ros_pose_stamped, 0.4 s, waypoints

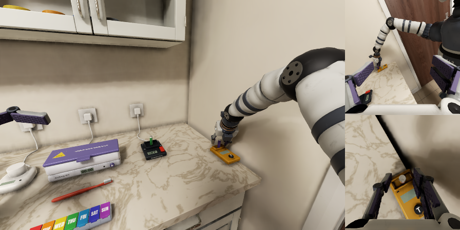R 547 -490 58, 50 -27 -82, -48 -88 0, 50. L 317 88 292, -29 -95 -14, -87 32 -38, 120. Camera 90 -37 401, 87 -38 -33, -40 -92 0
right_pose: {position: {x: 0.5471, y: -0.4896, z: 0.0579}, orientation: {x: 0.924, y: -0.236, z: 0.291, w: 0.072}}
right_gripper: {position: 0.0496}
left_pose: {position: {x: 0.3172, y: 0.0878, z: 0.2925}, orientation: {x: 0.320, y: -0.683, z: 0.486, w: 0.441}}
left_gripper: {position: 0.1200}

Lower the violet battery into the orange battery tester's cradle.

right_pose: {position: {x: 0.5391, y: -0.4844, z: 0.0995}, orientation: {x: 0.924, y: -0.237, z: 0.291, w: 0.072}}
right_gripper: {position: 0.0896}
left_pose: {position: {x: 0.3171, y: 0.0876, z: 0.2923}, orientation: {x: 0.320, y: -0.683, z: 0.486, w: 0.441}}
